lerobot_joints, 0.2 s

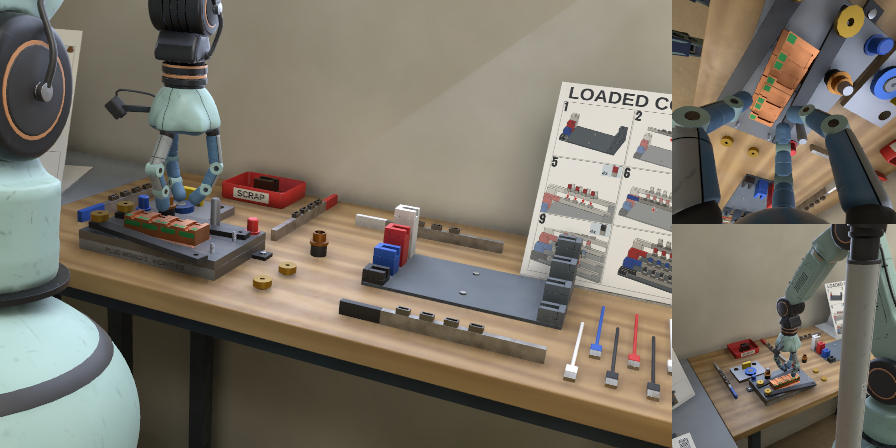R joints -8 16 125 -2 32 11, 370 52 88, 0 0 -100, 100 -3 0, 32, tips 0 -46 147, 10 6 147, -14 7 148. Torso joints 286. Base. Camera -483 -500 381, 89 34 -31, 37 -92 7
{"j1.pos": -7.7, "j2.pos": 15.7, "j3.pos": 125.3, "j4.pos": -1.8, "j5.pos": 31.7, "j6.pos": 11.0, "grip.pos": 23, "thumb_x.pos": 0.0, "thumb_y.pos": -45.7, "thumb_z.pos": 147.0, "index_x.pos": 9.9, "index_y.pos": 6.0, "index_z.pos": 147.0, "middle_x.pos": -13.5, "middle_y.pos": 6.6, "middle_z.pos": 147.8, "t1.pos": 285.9, "forward.pos": 0.0, "left.pos": 0.0, "turn_left.pos": 0.0}

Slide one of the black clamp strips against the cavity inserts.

{"j1.pos": -6.8, "j2.pos": 14.7, "j3.pos": 127.1, "j4.pos": -1.6, "j5.pos": 30.9, "j6.pos": 2.4, "grip.pos": 25, "thumb_x.pos": 0.0, "thumb_y.pos": -25.7, "thumb_z.pos": 133.0, "index_x.pos": 21.9, "index_y.pos": 13.0, "index_z.pos": 133.0, "middle_x.pos": -22.5, "middle_y.pos": 12.6, "middle_z.pos": 132.8, "t1.pos": 286.0, "forward.pos": 0.0, "left.pos": 0.0, "turn_left.pos": 0.0}
